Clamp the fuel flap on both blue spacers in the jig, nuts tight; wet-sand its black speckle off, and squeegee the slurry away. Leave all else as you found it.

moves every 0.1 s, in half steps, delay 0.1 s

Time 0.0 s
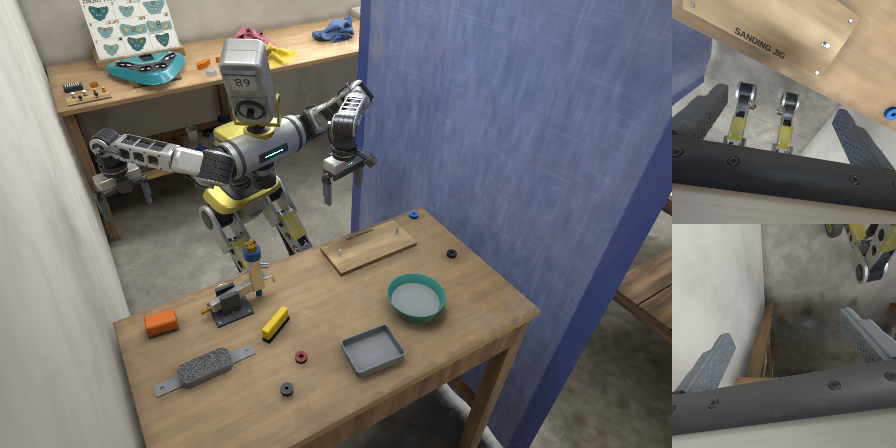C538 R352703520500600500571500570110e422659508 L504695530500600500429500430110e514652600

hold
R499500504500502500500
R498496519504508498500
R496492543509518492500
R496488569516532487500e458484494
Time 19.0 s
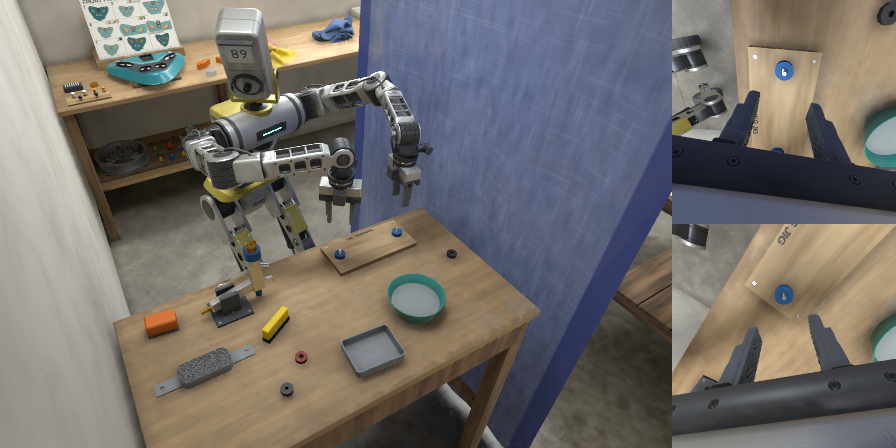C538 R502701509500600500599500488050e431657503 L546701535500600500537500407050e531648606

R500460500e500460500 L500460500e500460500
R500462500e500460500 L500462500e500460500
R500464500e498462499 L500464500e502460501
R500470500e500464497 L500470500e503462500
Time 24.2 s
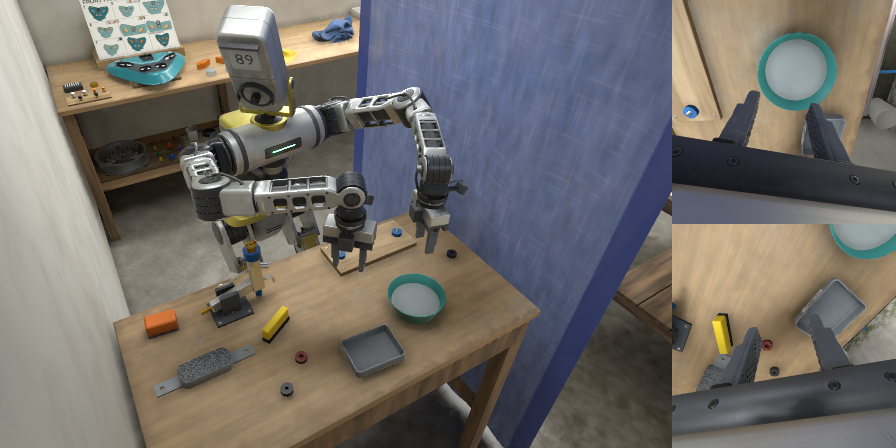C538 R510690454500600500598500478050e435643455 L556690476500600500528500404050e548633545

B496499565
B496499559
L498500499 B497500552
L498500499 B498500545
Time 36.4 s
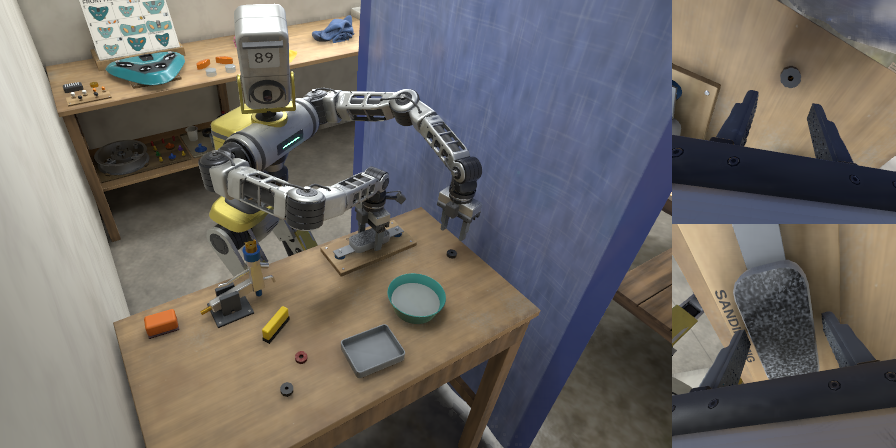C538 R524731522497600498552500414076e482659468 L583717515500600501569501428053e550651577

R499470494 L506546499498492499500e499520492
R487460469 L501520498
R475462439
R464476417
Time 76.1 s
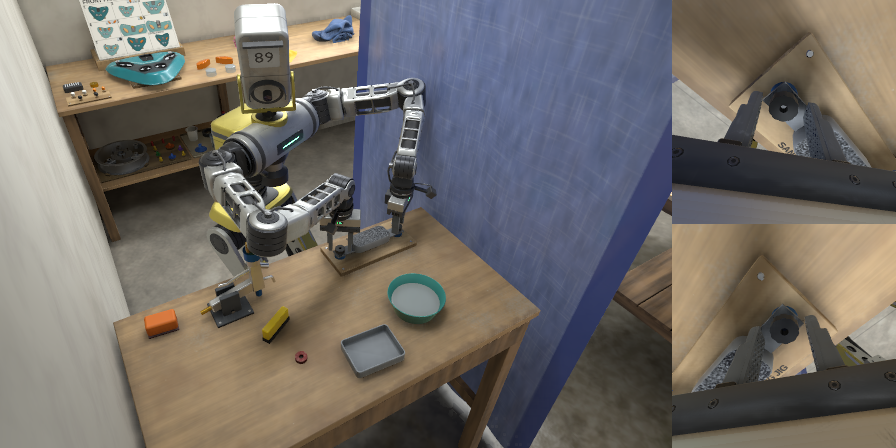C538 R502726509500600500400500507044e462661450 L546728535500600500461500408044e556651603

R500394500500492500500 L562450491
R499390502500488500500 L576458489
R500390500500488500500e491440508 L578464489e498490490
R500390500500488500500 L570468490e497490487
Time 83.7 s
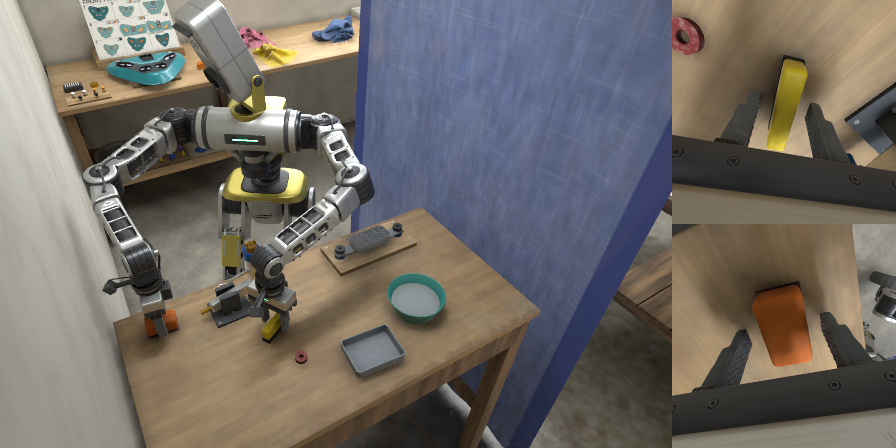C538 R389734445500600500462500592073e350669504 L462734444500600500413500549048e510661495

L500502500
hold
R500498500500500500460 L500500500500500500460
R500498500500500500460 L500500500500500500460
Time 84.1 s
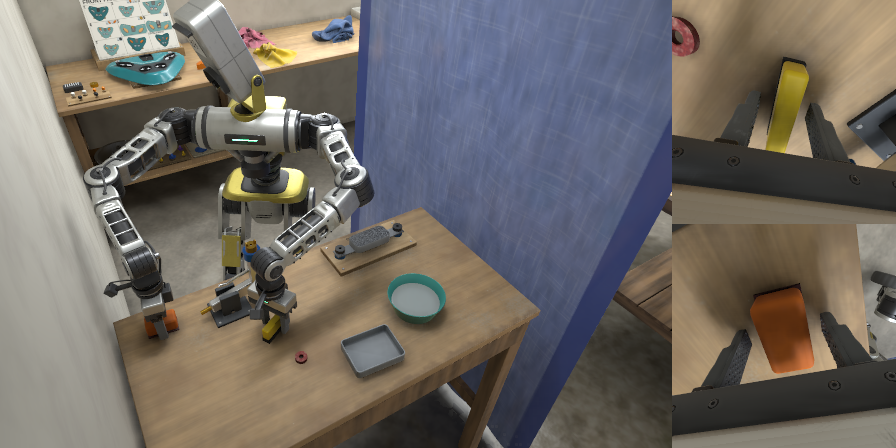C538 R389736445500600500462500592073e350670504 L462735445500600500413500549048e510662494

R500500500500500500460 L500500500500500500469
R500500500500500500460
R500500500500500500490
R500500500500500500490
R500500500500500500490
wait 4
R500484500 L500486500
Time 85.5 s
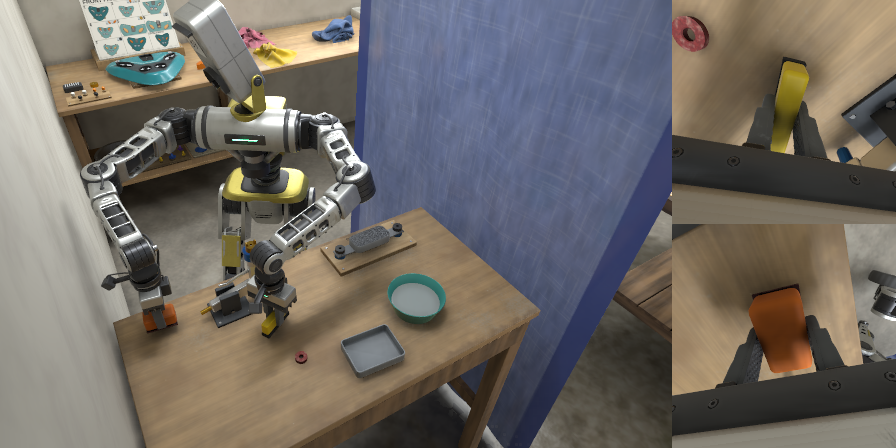C538 R389731445500600500462500592044e348666505 L462730445500600500413500549019e512658495

R502402542 L504402524500486500500
R501406547 L503400528500482500500
R502414545 L502400530500482500500
R502436535 L502400530500482500500
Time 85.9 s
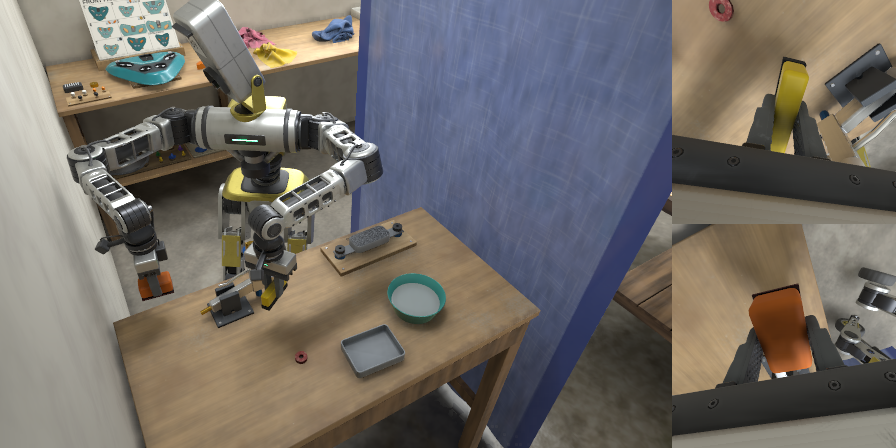C538 R389709453500600499462501592044e342656509 L462709449500600499409500541019e516646499

R501460521 L504400529503482500500
R500480510 L504404529503482500500
L503412525500482500500
L502436520500486500500e499464517
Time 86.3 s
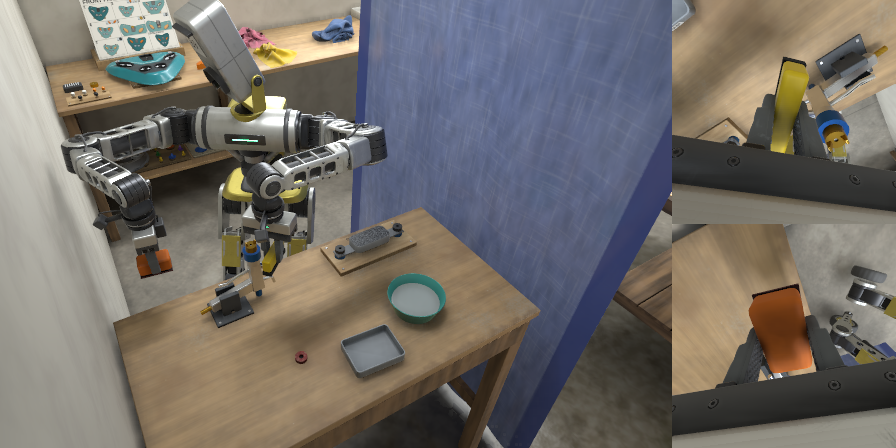C538 R389697460500600500462500592044e339652511 L463684456500600500403500526019e518636503

Re499496502 L501460511500492500500
L501482506500496500500
R500500500
hold
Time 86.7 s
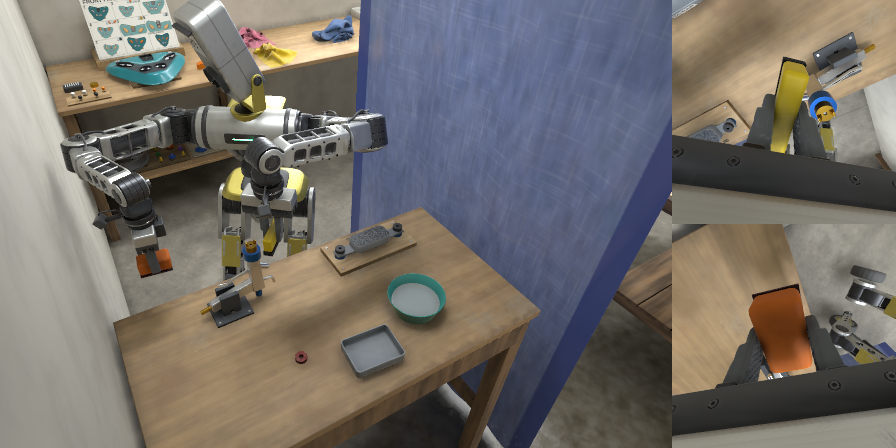C538 R390697460500600500462500592044e339651511 L463674460500600500402500519019e518631506

hold
hold
B500500504
B501500512
B502500521
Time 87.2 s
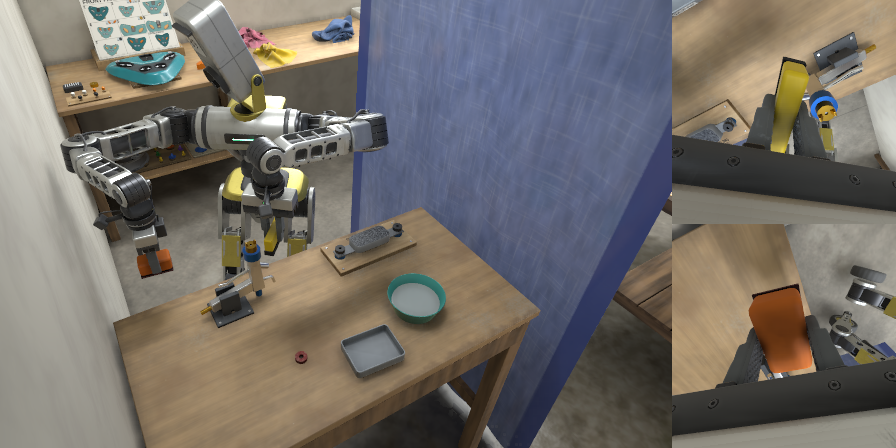C538 R390697459500600500461500592044e340651510 L464674460500600500402500518019e518631506

B503500529
R503500500 B503500537
B504500544
L503498500 B505500551
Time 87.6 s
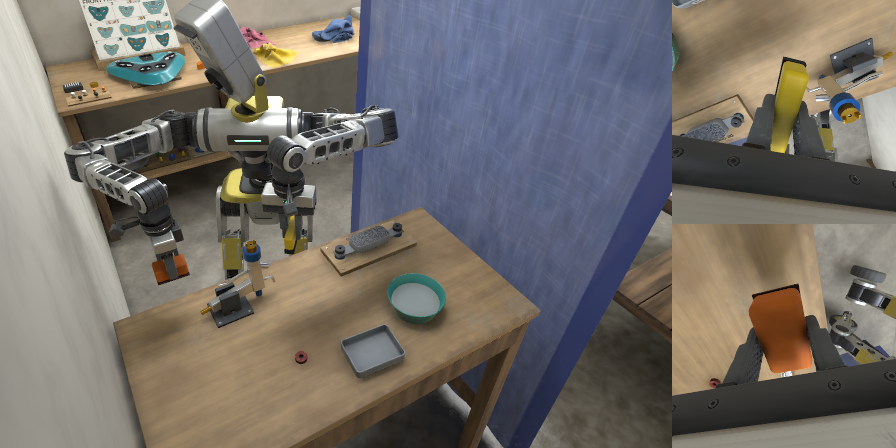C538 R403697454500600500452500588044e346651501 L476674462500600500400500508019e524631512

L503500500 B505500557
B505501563
R502498501 B506501568
B507500572
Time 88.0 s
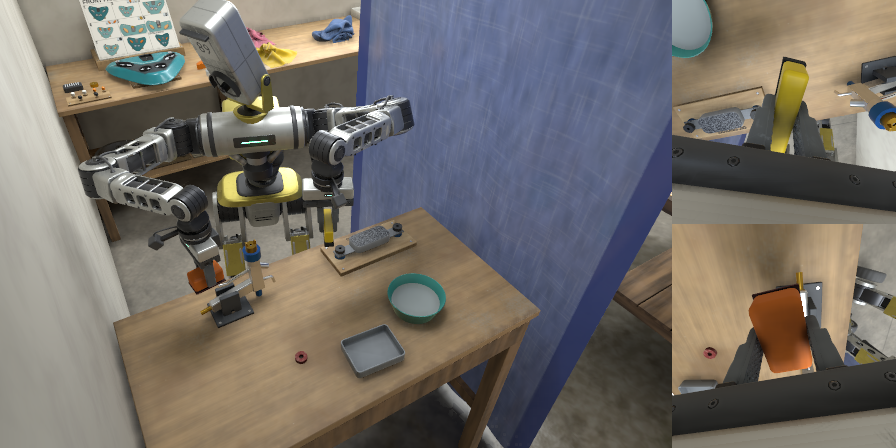C538 R427697449500600500437500578044e362651485 L498674469500600500401500490019e535631527

B507500576
B507501578
R502498501500498500500 B507501580
L502498501 B507500581
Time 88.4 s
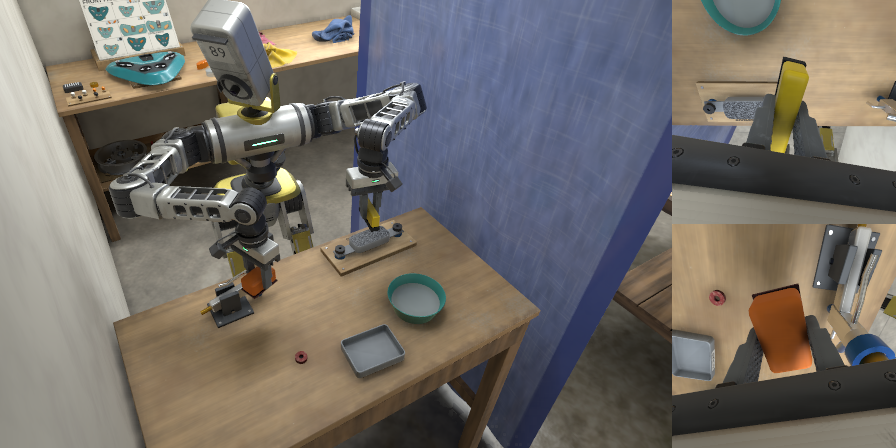C538 R459697447500600500420500561044e386651468 L523674484500600500406500467019e546631548

R500500500 B507500581
B507501580
B507501578
B507500575
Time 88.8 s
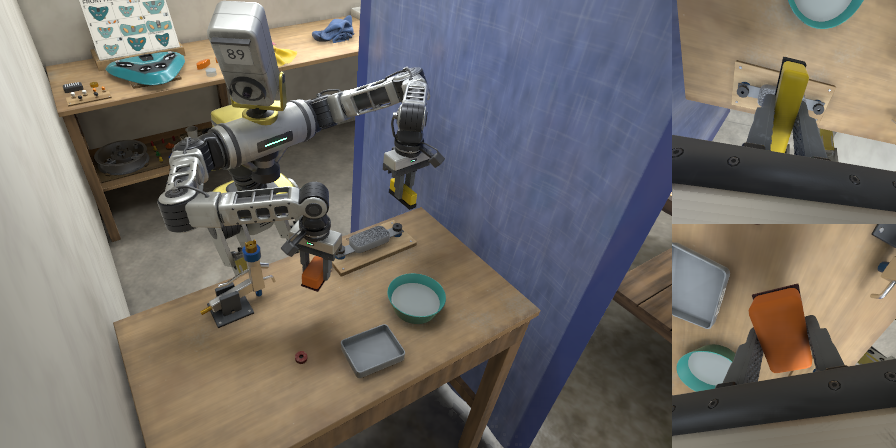C538 R492697454500600500408500538044e416651456 L544674506500600500417500444019e551631574

B506500571
B506500567
B506501562
B505501557
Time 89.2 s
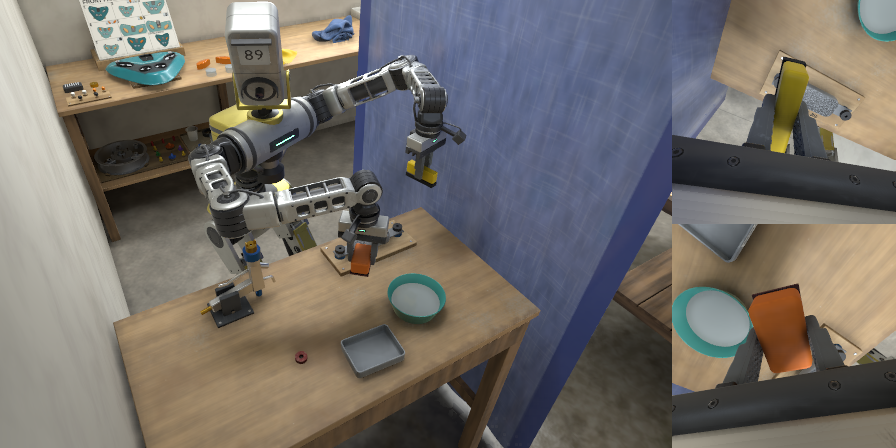C538 R515697465500600500402500520044e445651452 L557674525500600500429500430019e550631597

R498500499 L498500499 B504500550
B504500543
B503500535
B502500527
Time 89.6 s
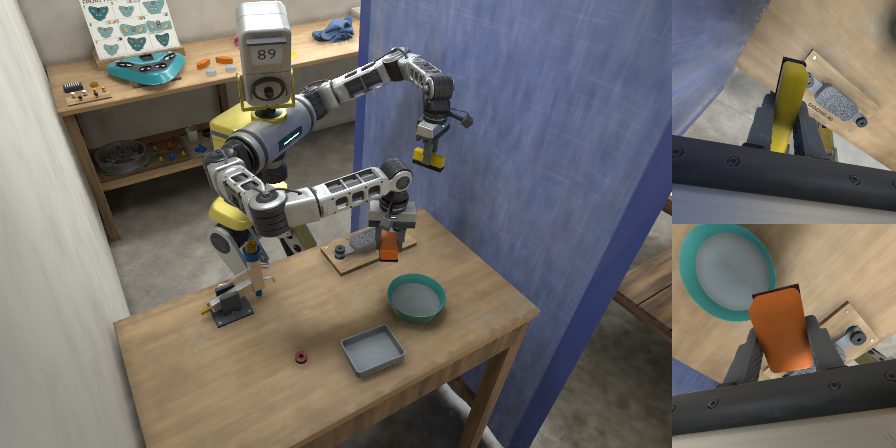C538 R534697478500600500400500503044e465651453 L565674545500600500442500418019e546631612

R498498499 B502500519
L498500499 B501500511
R498500499500502500500 L500500497
hold
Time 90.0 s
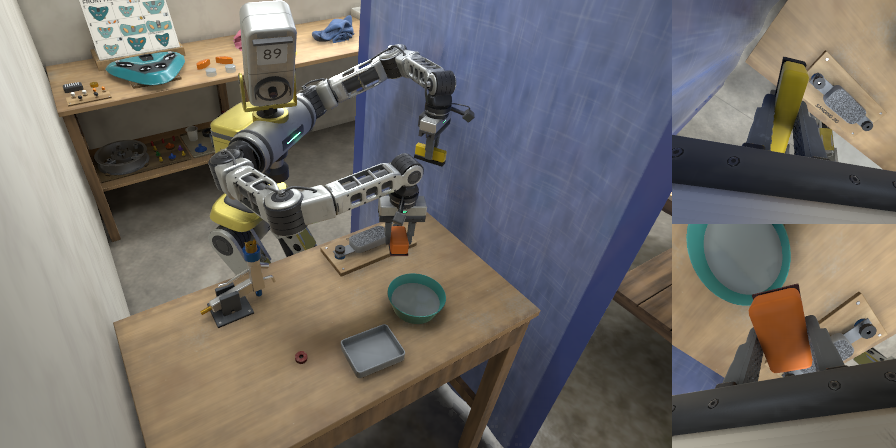C538 R539697482500600500400500498044e473651455 L567674551500600500446500416019e544631619

R498498499
hold
hold
hold
R509510489
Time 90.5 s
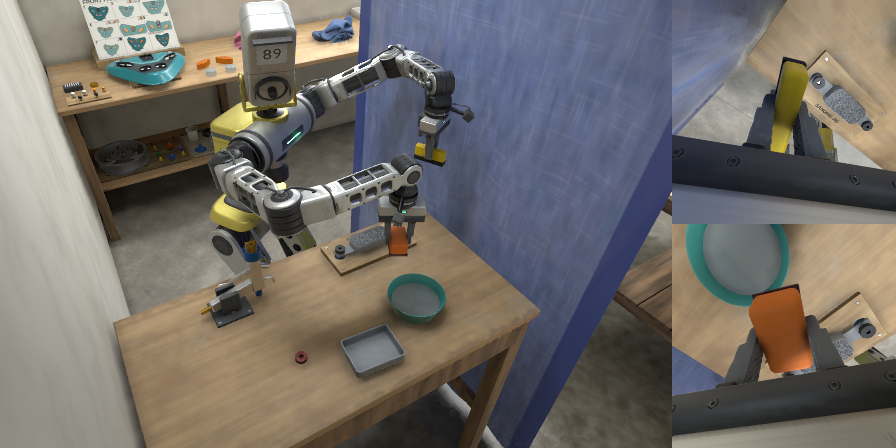C538 R538697482500600500400500499044e473651455 L566674551500600500446500416019e544631618

R519522477
R534540458
R547556443
R548566438
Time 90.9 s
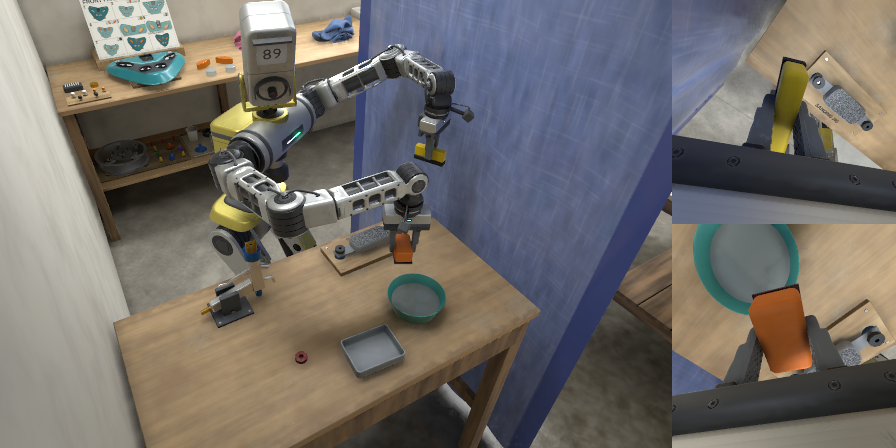C538 R543702477500600500400500499044e475654456 L566674551500600500446500416019e544631618

R544568443
R530556463
R515540481
R505520494
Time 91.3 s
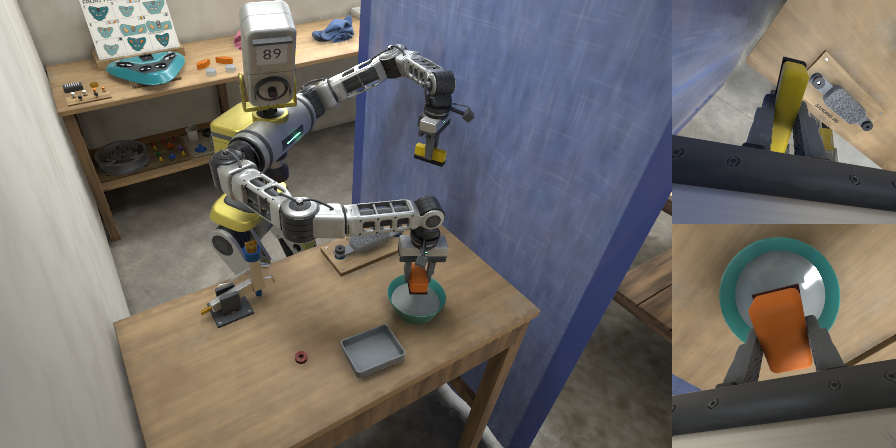C538 R552716466499600500400499499044e480661459 L566674551500600500446500416019e544631618

hold
hold
R500514500
R498530499
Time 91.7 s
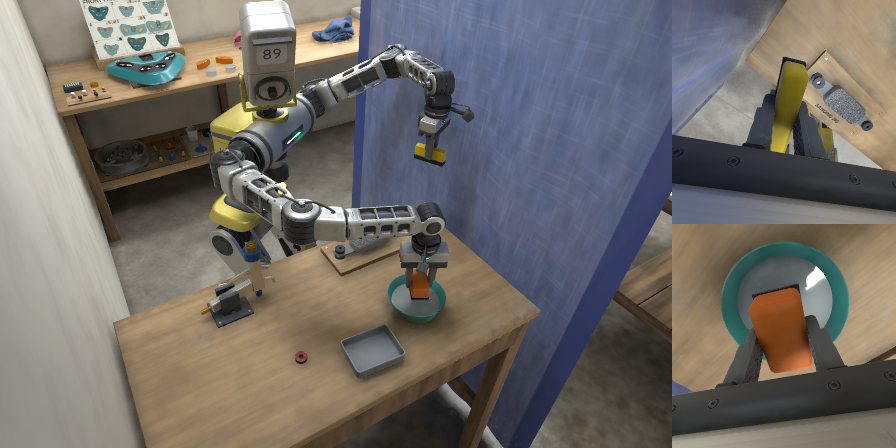C538 R552718465500600500400500499044e481662460 L566674551500600500446500416019e544631618

R497546497
R500554497
R498550499
R500536500
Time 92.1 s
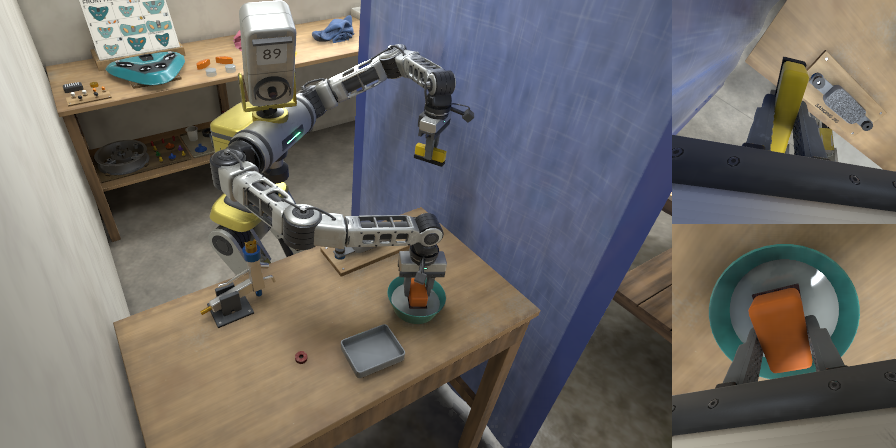C538 R552728464500600500400500499044e481666460 L566674551500600500446500416019e544631618

R500516500
hold
R500484500
R499462502
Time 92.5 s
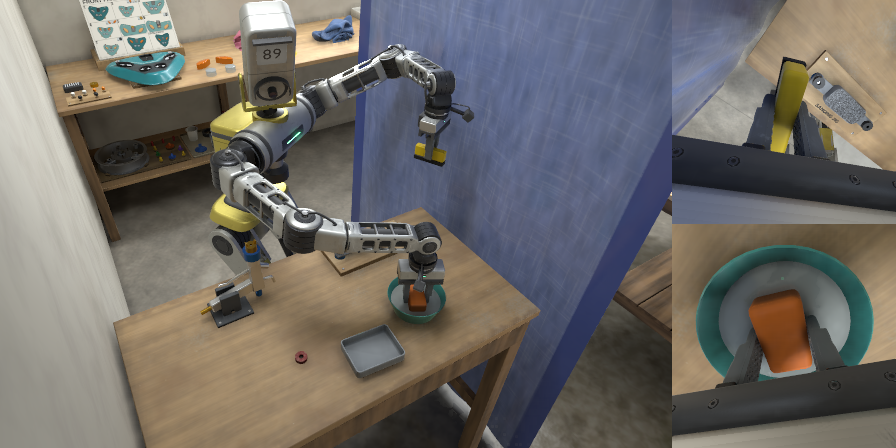C538 R552732464500600500400500499044e481669460 L566674551500600500446500416019e544631618

R499432507500492500500
R496408515500480500500
R490402531500460500500
R485408550500438500500
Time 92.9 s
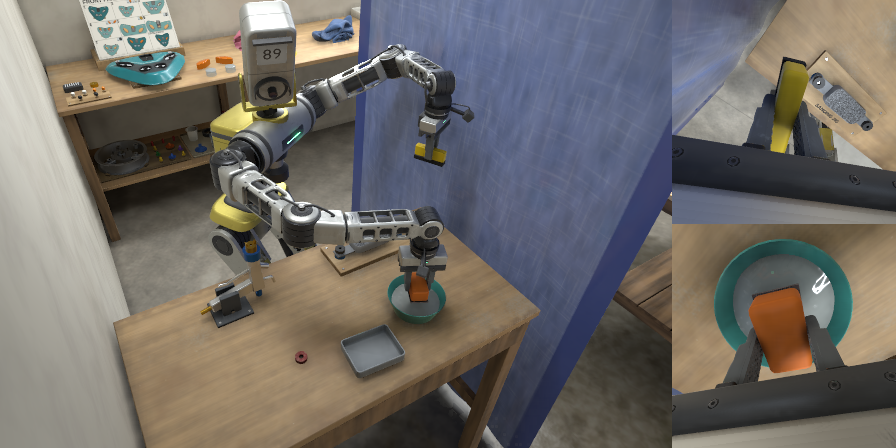C538 R552719466500600500400500492044e480662459 L566674551500600500446500416019e544631618

R480424572500422500500
R477444589500416500500
R473464599500412500500
R471480605499410502500
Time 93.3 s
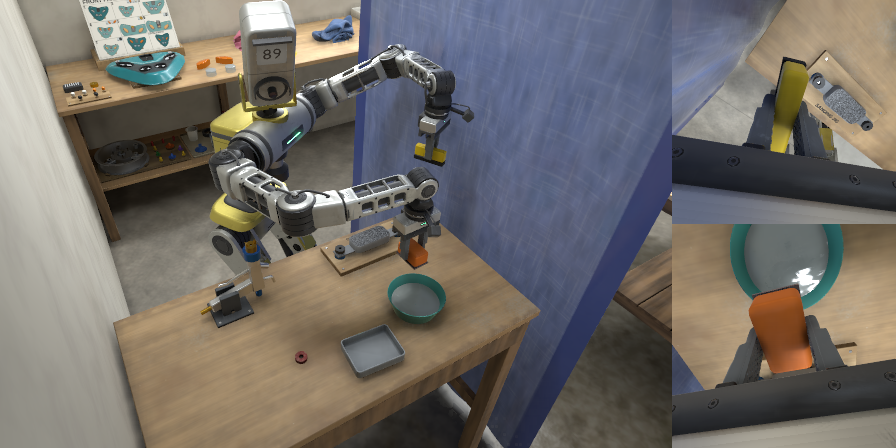C538 R547702481501600500420500440044e479655459 L566674551500600500446500416019e544631618

R473494607500412500500
R473506607502412501500
R472520604502412501500e527502527
R474532602500412500500
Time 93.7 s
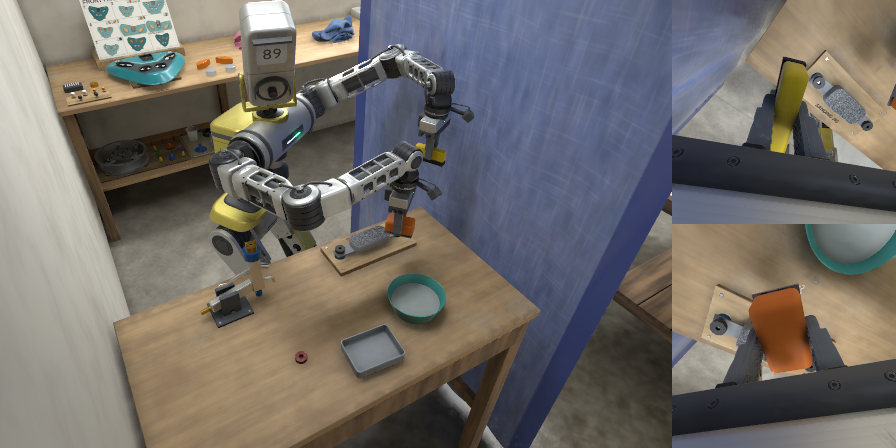C538 R541700504500600500476500403044e483654463 L566674551500600500446500416019e544631618

R474550592500418500500
R478566578502428501500
R487574551502448501500
R493572528500468500500
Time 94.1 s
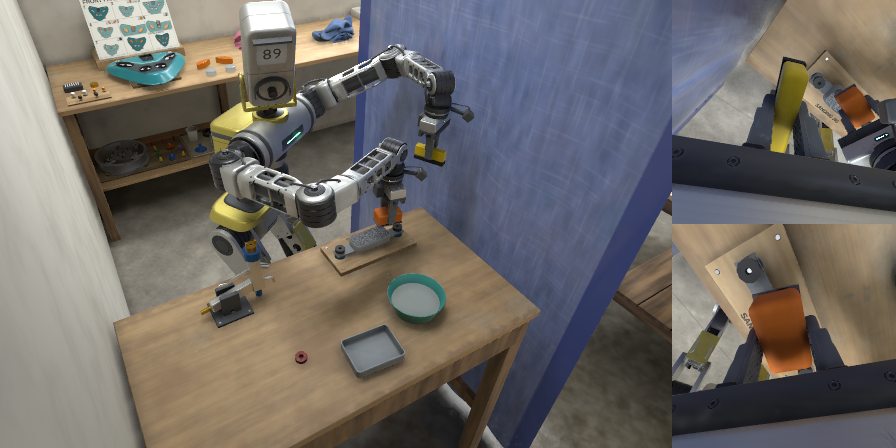C538 R535711524500600500537500407044e489658469 L566674551500600500446500416019e544631618

R497554510501486498500
R499532502501496498500
R501514498
R500504500
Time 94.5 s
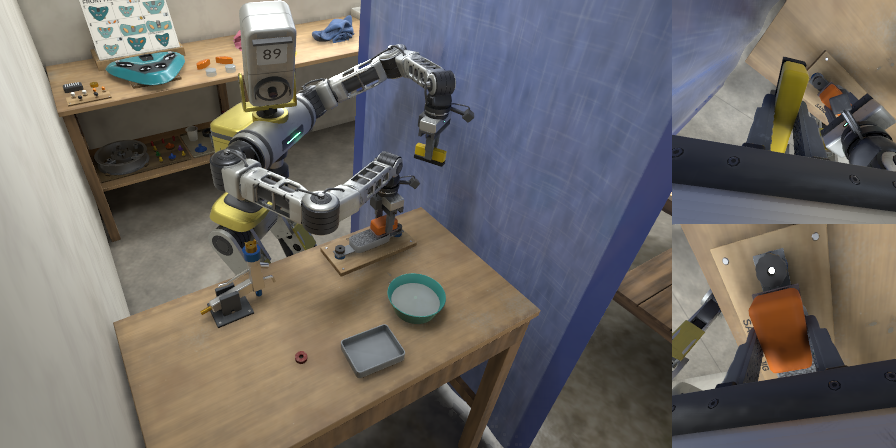C538 R534723528500600500551500414044e490664471 L566674551500600500446500416019e544631618

hold
hold
R479506488
R456506475
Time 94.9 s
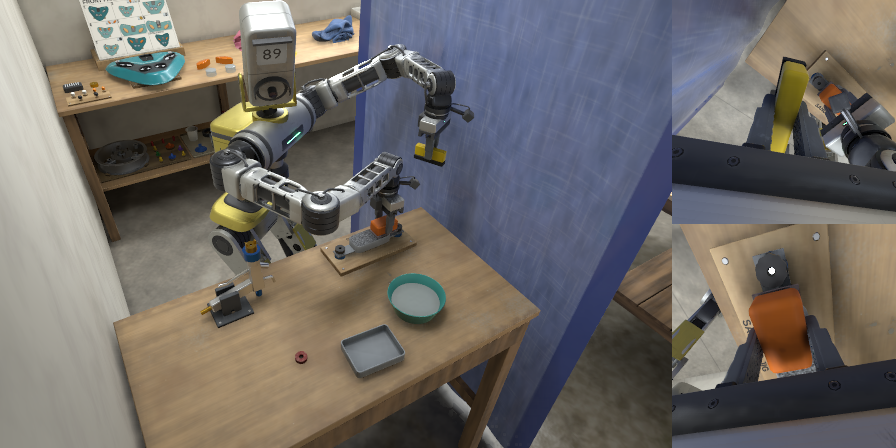C538 R534723528500600500551500414044e490664471 L566674551500600500446500416019e544631618

R432506457
R417506450
R423508455
R447508467
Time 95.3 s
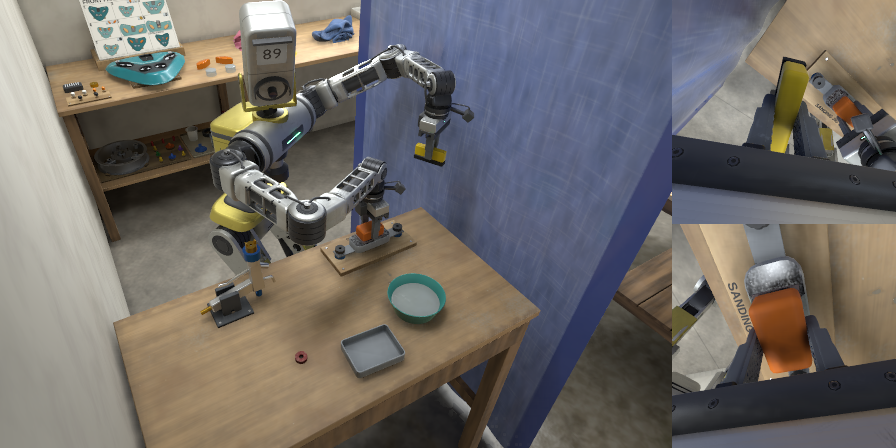C538 R521723520501600501551500414044e481664460 L566674551500600500446500416019e544631618

R489508491
R530508517
R568506537
R585506548
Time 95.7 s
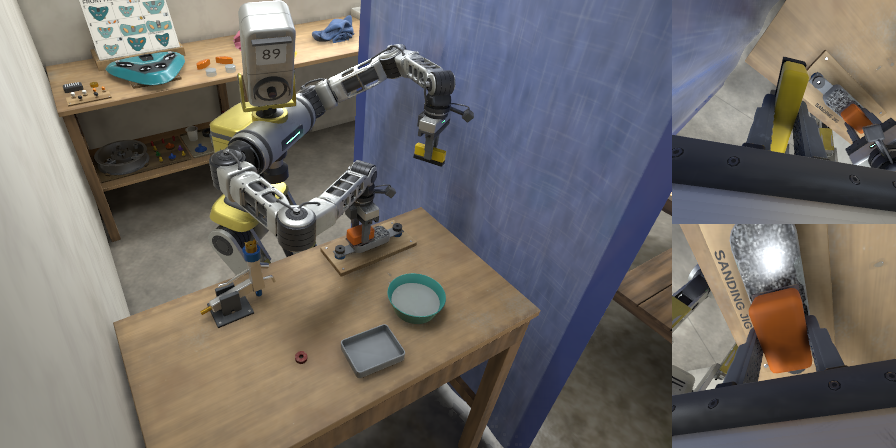C538 R518723518500600500551500414044e479664458 L566674551500600500446500416019e544631618

R574506542
R551506529
R510506503
R470506480
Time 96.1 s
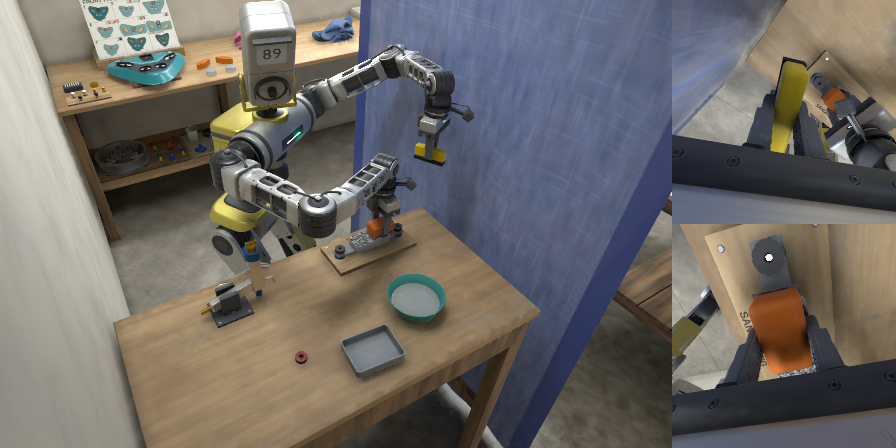C538 R533723527500600500551500414044e490665470 L566674551500600500446500416019e544631618

R435506460
R415506449
R423508455
R446508469
